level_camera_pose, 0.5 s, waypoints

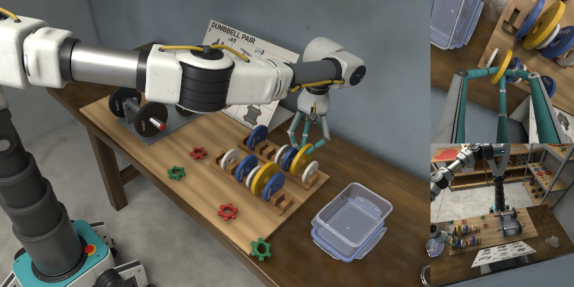R 255 674 741, 0 100 0, -70 0 71, 4, tips 0 -15 198, 2 4 199, -4 4 197. Base. Camera 797, 0 66 75, 100 0 0
R564668435500600500430500571004t500500500i500500500m500500500 B500500500

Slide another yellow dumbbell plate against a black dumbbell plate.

R556638441500600500430500571034t500526490i471480482m527483484
